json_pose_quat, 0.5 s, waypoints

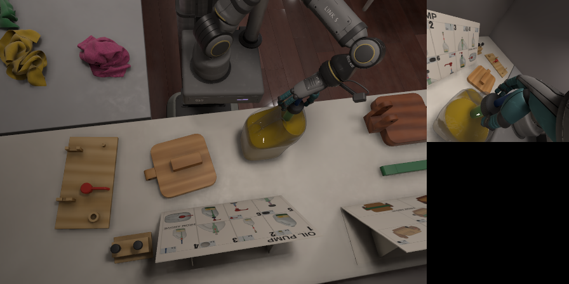R 325 210 324, 2 -1 -100, 12 -99 1, 54, tips 13 6 104, 18 72 105, 4 73 105. Base. Camera 685 -77 1020, -35 8 -93, 6 100 6
{"arm": {"position": [0.325, 0.210, 0.324], "rotation": [0.006, 0.998, 0.061, 0.008], "gripper": 0.054, "thumb": [0.013, 0.006, 0.104], "index": [0.018, 0.072, 0.105], "middle": [0.004, 0.073, 0.105]}, "base": [0.000, 0.000, 0.000]}

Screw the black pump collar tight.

{"arm": {"position": [0.326, 0.212, 0.322], "rotation": [0.002, 0.896, 0.443, 0.010], "middle": [0.004, 0.072, 0.105]}}
